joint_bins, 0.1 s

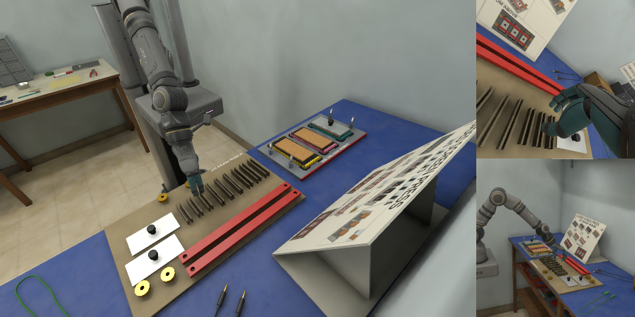R joints 27 28 13 108 -49 11 50, 539 -134 874, 0 1 -100, 93 -38 -1, 29, tips 12 18 105, 20 60 106, 6 60 105. Torso joints 522. Base. Camera 941 -258 1288, -65 41 -64, 59 80 -9

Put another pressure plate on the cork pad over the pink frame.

132 133 124 120 132 131 129 95 128 128 128 128 128 128 128 128 128 128 128 128 128
